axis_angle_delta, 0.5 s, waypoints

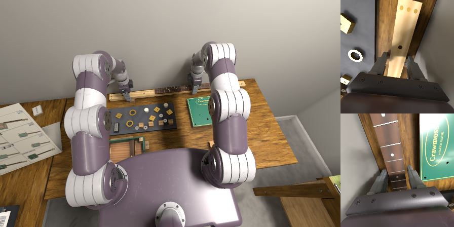R 563 -231 42, -1 0 -100, -100 0 1, 54. L 565 169 43, -1 0 -100, 100 0 -1, 54. Base. Camera 9 -9 782, 47 -6 -88, -14 -99 0

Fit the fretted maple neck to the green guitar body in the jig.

right position: 0.0 0.0 0.2; gripper: 0.0
left position: 0.0 0.0 0.3; gripper: 2.8
base: 0.0 0.0 0.0
